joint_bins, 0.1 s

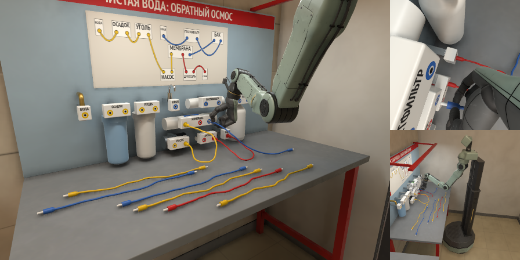R joints 38 25 87 15 -98 91, 624 -292 148, 59 54 -60, -23 -61 -76, 1, tips 22 41 128, 26 68 131, 8 54 76, -14 51 67. Torso joints 724. Base. Camera -41 609 396, 64 -73 -24, -76 -65 -1

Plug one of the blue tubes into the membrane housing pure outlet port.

128 128 128 128 128 128 0 128 128 128 128 128 128 128 128 128 128 128 128 128 128 128 128
